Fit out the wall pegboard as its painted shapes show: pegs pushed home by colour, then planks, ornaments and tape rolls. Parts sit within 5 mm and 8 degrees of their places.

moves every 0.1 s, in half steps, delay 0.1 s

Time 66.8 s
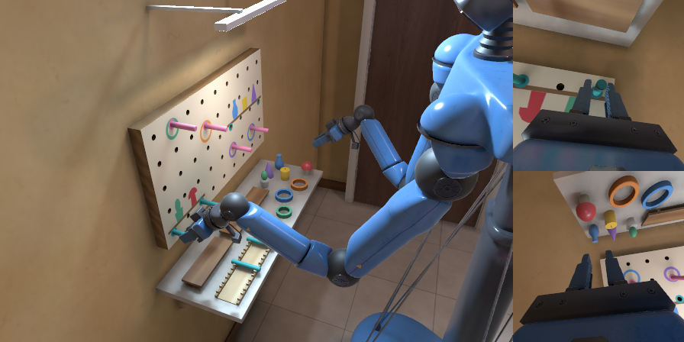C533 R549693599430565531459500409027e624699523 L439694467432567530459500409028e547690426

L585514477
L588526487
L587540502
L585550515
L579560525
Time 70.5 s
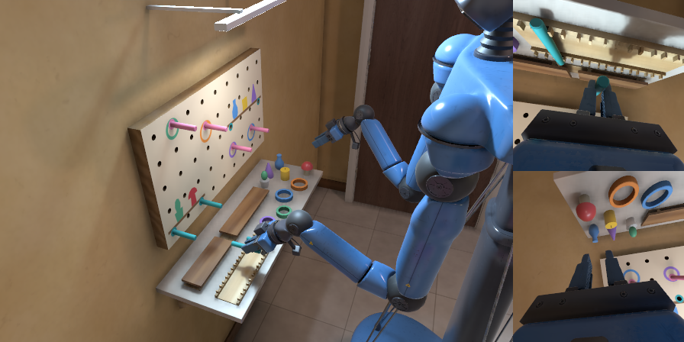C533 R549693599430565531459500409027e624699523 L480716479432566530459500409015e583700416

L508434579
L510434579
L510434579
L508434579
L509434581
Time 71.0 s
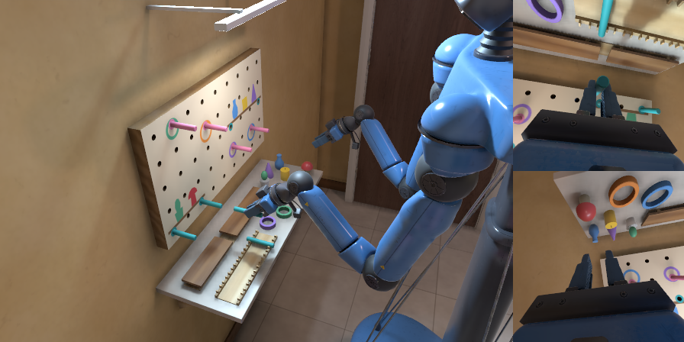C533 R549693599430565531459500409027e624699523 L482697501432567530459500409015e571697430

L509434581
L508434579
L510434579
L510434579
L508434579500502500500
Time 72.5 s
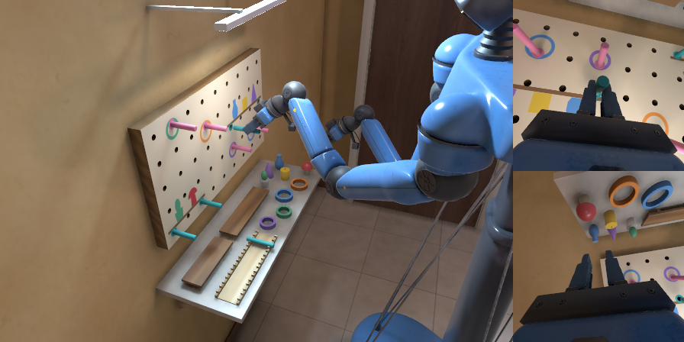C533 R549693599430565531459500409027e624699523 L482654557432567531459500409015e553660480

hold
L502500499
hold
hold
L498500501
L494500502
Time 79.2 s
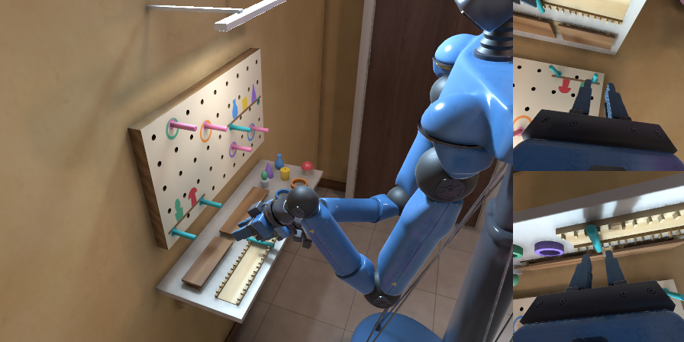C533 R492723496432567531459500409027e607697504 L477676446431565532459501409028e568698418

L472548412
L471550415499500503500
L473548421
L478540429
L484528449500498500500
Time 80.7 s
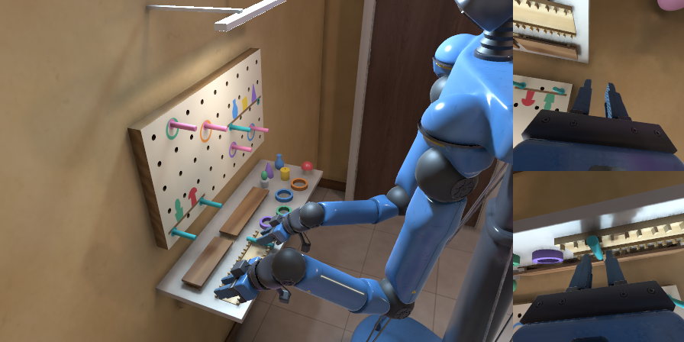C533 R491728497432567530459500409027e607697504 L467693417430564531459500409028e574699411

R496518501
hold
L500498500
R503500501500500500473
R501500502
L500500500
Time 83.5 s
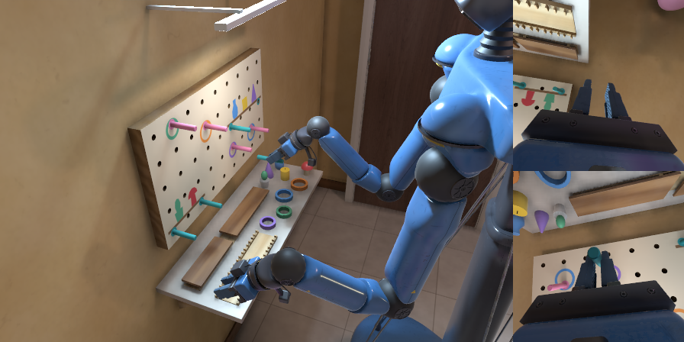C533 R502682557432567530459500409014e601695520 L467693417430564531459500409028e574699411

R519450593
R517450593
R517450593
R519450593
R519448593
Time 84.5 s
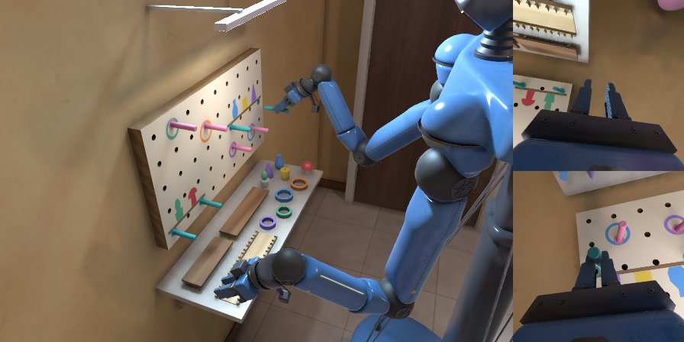C533 R510656606432567530459500409014e588679551 L467693417430564531459500409028e574699411

R476490529
R483496514
hold
hold
hold
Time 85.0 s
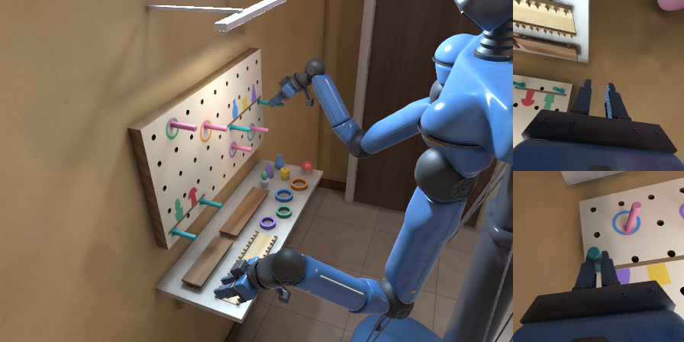C533 R505654612432567530459500409014e585673557 L467693417430564531459500409028e574699411

hold
hold
R496500501
R492498502
R490498503
R491500505
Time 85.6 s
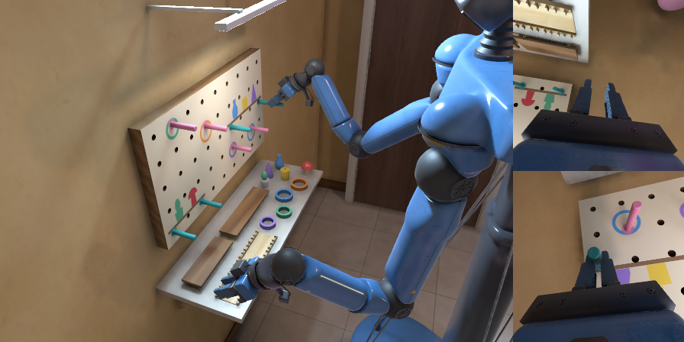C533 R505654612432567530459500409014e584673557 L467693417430564531459500409028e574699411

R491500505
R491498505
R489500504
R489500504
R487500506
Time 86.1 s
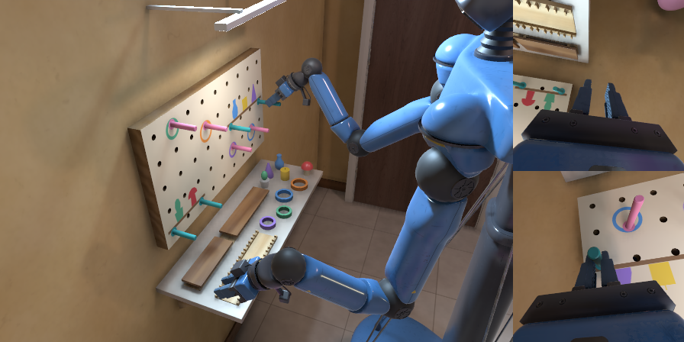C533 R502654613432567530459500409014e583672557 L467693417430564531459500409028e574699411

R485500507
R485500507
R485500507
R485500505
R485500505
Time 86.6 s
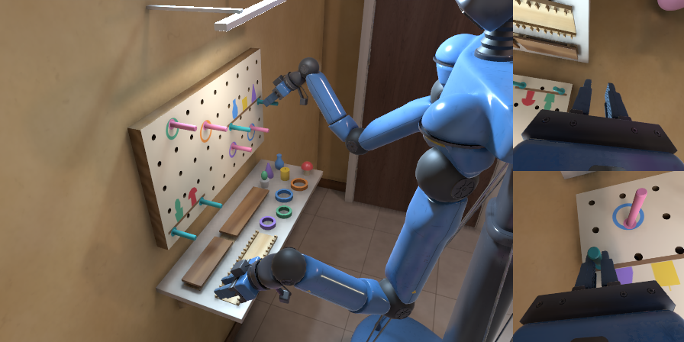C533 R500654615432567530459500409014e582670558 L467693417430564531459500409028e574699411

R485500507
R485500507
R485500505
R480500509
R476502510
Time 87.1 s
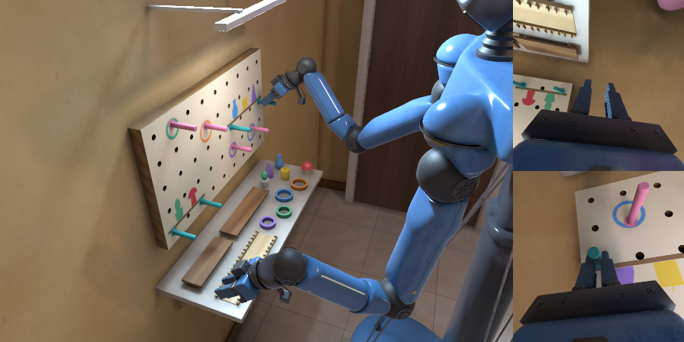C533 R498654615433568530459500409014e580669558 L468693416430564531459500409028e574699411

R494504502501500502500
hold
hold
hold
R492502502
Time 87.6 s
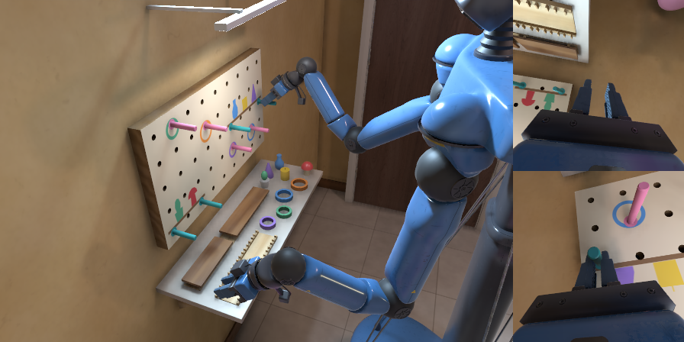C533 R498654615433568530459500409014e581669558 L467693417430564531459500409028e574699411

hold
R494502500
R497500499503500501500
R501500497503500501513
hold
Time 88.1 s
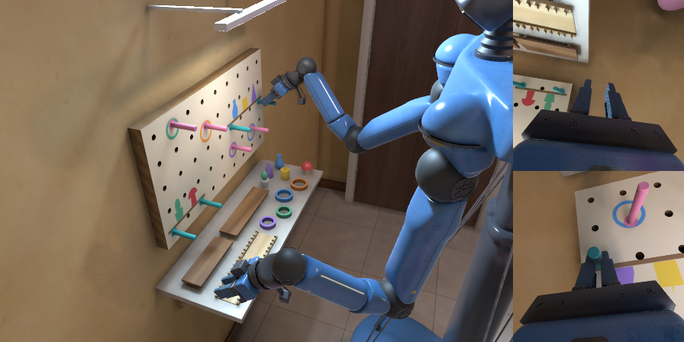C533 R498654615433567530459500409014e581669558 L467693417430564531459500409028e574699411

hold
hold
hold
R500500500
hold
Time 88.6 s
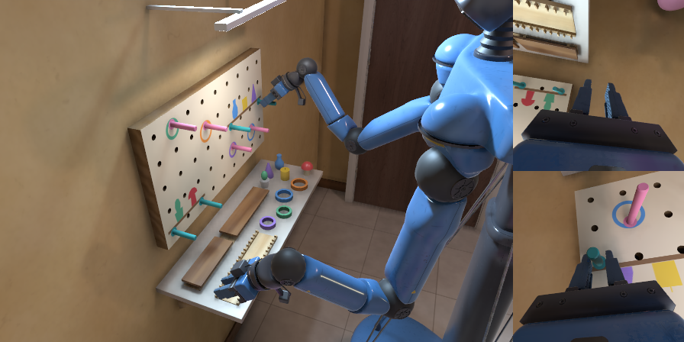C533 R498654615432567531459500409027e581670558 L467693417430564531459500409028e574699411

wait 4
R503498501
hold
hold
hold
R525500488 L503506522496508499503
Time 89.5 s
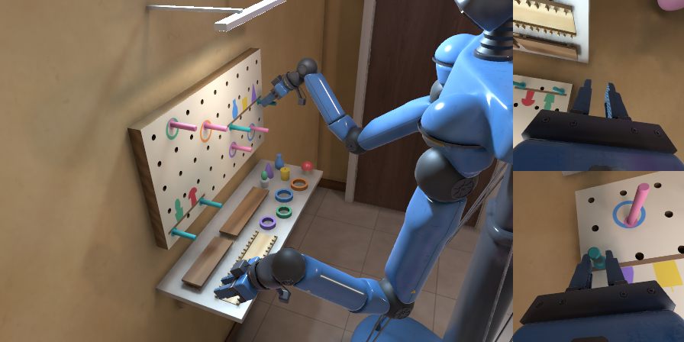C533 R499654615432567531459500409027e581670558 L467693417430564531459500409028e574699411

R551500475 L507512548492518501508
R570502469 L512516570489528499500
R576504463502498499500 L514518584487534500505
R573514452510494499500 L513520588487534500500
R564526444520492498500 L513522588487534498505
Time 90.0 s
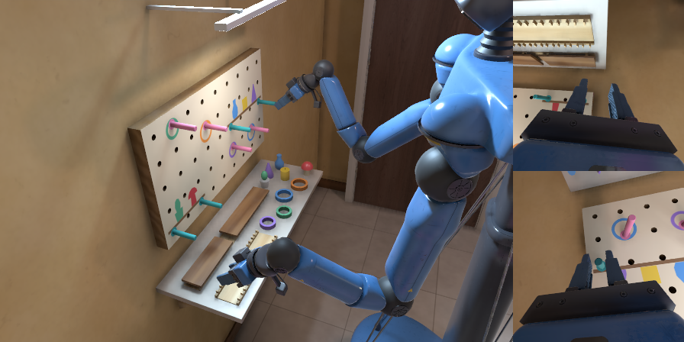C533 R514655607432566531460502408027e588677555 L470697433438568540440492420040e574699412

R541536443529490497500 L513522588487536498500
R517542446533488498500 L513524588485536500505
R505544448535488497500 L513524588485536500500
R501544451535488497500 L513522588487536500505
R501544451533486498500 L515520586487534498500
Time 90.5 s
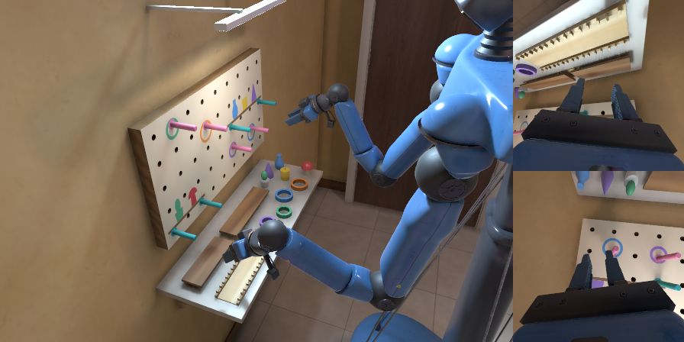C533 R522665592430557542469529409027e602691537 L473704458454574548417483446055e570698416

R501544451533486498500 L515522586487534498505
R501542451535488499500 L515522586487536500500
R501544451535488499503 L515522586487536500505
R501542451535488499500 L515522586485534499500
R501542451535486497500 L514522584485534499505
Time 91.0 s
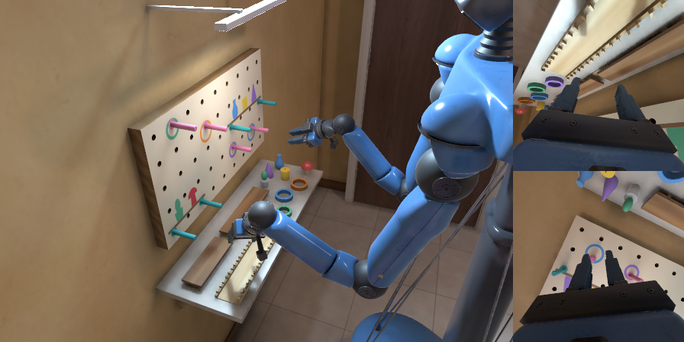C533 R522677579425543550481558421027e620699519 L477711482471582550404479479065e562696423

R501542449535486497500 L514520584487536500500
R499542450534488500500 L514520584487536500505
R499544450534488500500 L514522584487534500500
R501544449535488497500 L512522584487534498505
R501542449535488497500 L506522584485534499500
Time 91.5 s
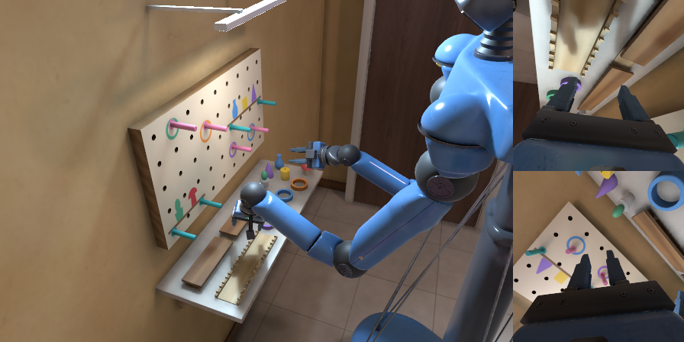C533 R522689565419527553490582443030e638700509 L481717505488588546403479515080e552690435

R501542449534486500500 L498524585487532500500
R501542449534486500500 L478526576490526501500
R500542448535488497500 L461526563494518500500
R498542448535488497500 L457520543498510501500
R500542448535486497500 L463512522498502501503
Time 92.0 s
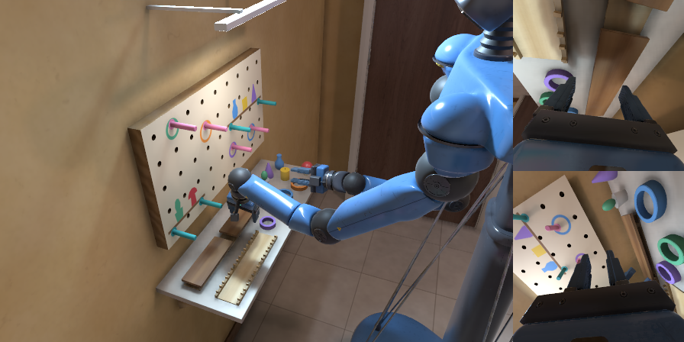C533 R522701551414512549497596472030e651698508 L476724526500592538410483540080e539676452

R501538449533486498500 L477504507
R501534456529488499500
R502526466523492499500 L499498498503500501500
R502518479515496500500
R499508490506498500500 L500500500500500500500
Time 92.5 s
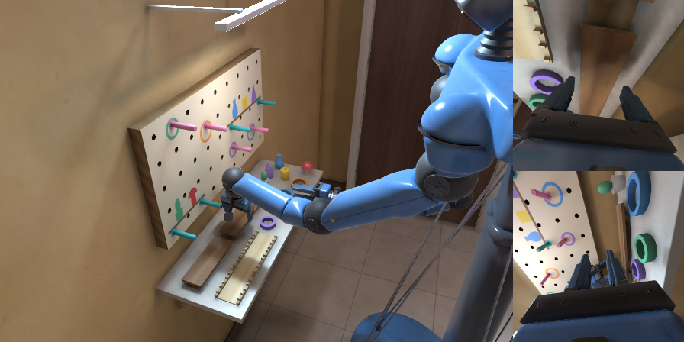C533 R522710539409501542500600498030e654697510 L472725528499592538410483541083e535670456

hold
L500500500
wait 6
L501498502
hold
hold
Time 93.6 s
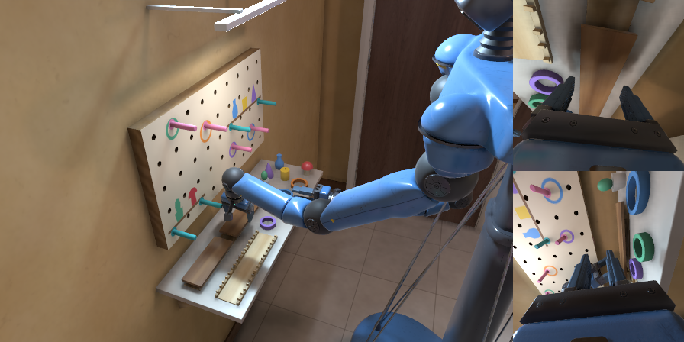C533 R522711539409501541500600499030e654697511 L472725528500593538410483541083e535670456

L500500500
L500502500
L498516501
L496528501
L496530499
L496526499
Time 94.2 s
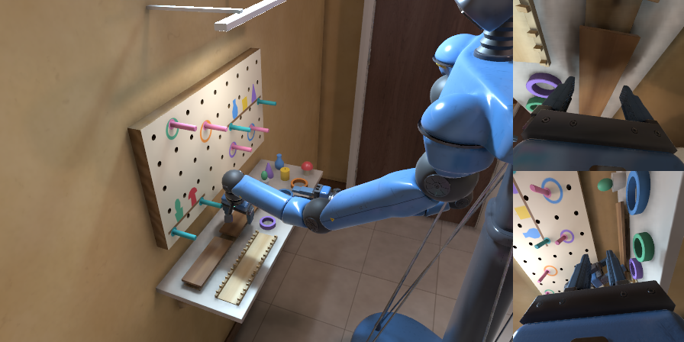C533 R522711539409501541500600499030e654697511 L472728528500593538410483541083e534669456

L498514501
hold
hold
L502500499500500500460
L500500500500500500460
L500500500500500500460
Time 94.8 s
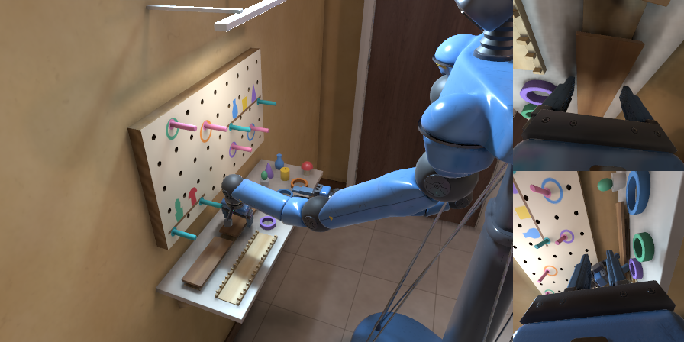C533 R522711539409501541500600499030e654697511 L471732528500593538410483541083e533668456

hold
L500500500500500500460
L500500500500500500490
L500500500500500500490
L500500500500500500490
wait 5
R483500507 L513476502
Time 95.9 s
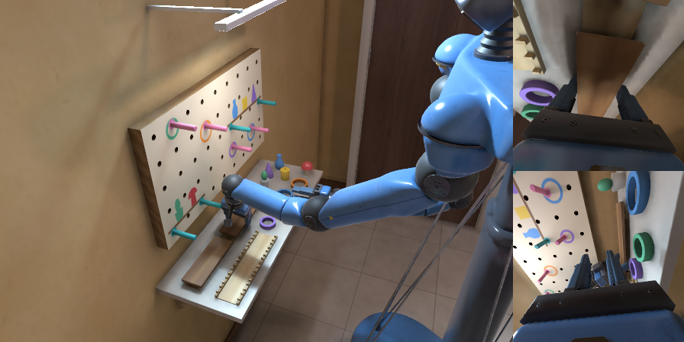C533 R522711539409501541500600499030e654697511 L471732528499593538410483541071e533668457

R469500514503500501500 L532452507
R468500517 L555442514
R475500512 L575440518
R487500506 L582444520
L578452519
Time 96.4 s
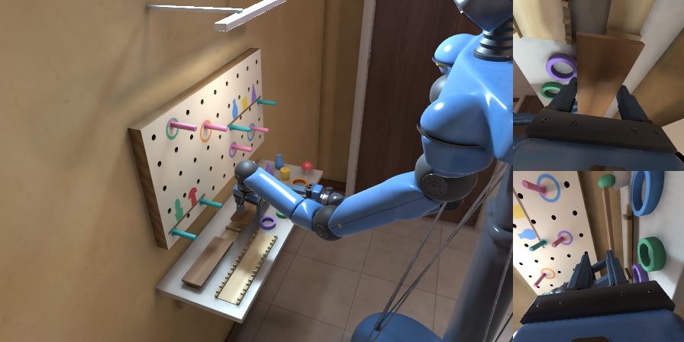C533 R515711542409499541500600500030e647699510 L484719531499593538410482540071e541676455

L559464515
R500498500 L541476510
L521488506
hold
R500500500
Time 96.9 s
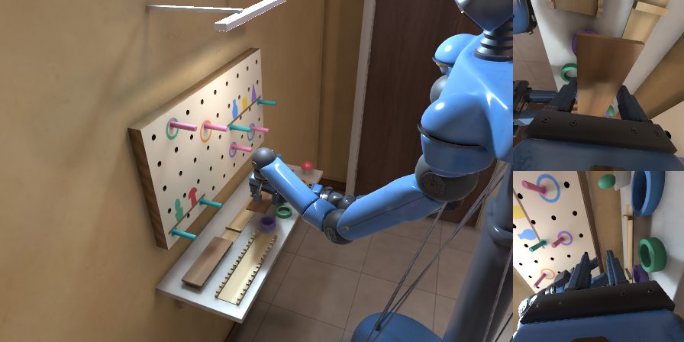C533 R515711542409500541500600500030e647699510 L496712534499593538410483541071e549680456

hold
R496500501
R478500511499500498500
R460500519499502498500
R454498521
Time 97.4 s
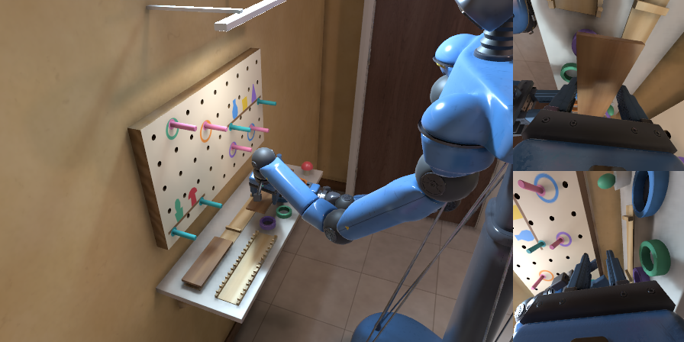C533 R512711544409500541500600500030e645699510 L496712534499593538410483541071e548680456

R461500517
R480500509
hold
R502500499
R502500499500500500470
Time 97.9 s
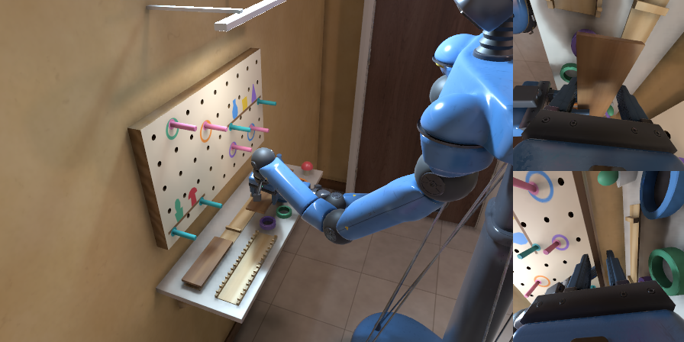C533 R505711547409501542501600500030e637700511 L496712534499593538410483541071e548680456

hold
hold
R500498500
hold
hold
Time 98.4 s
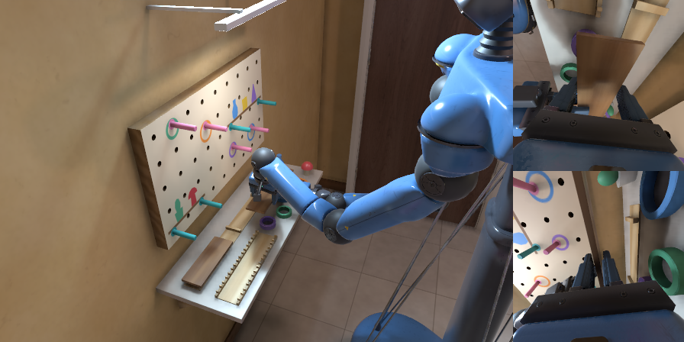C533 R505711547409501542501600500012e637700511 L496712534499593538410483541071e548680456

hold
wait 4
L500498500500498500519
hold
hold
hold
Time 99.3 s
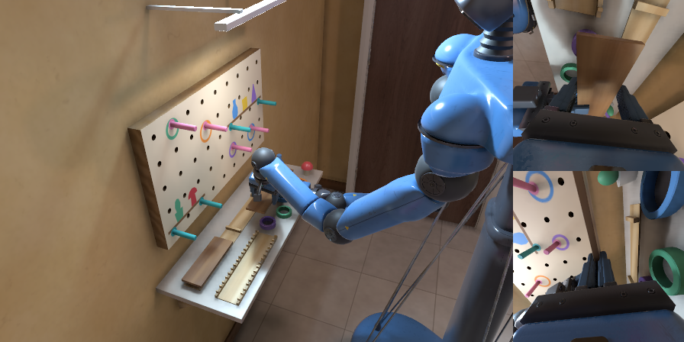C533 R505711547409500542500600500008e637700511 L496712534499593538410483540071e548679456

hold
L502500499500500500500
L502496499
L500476500
L499454496500498500500
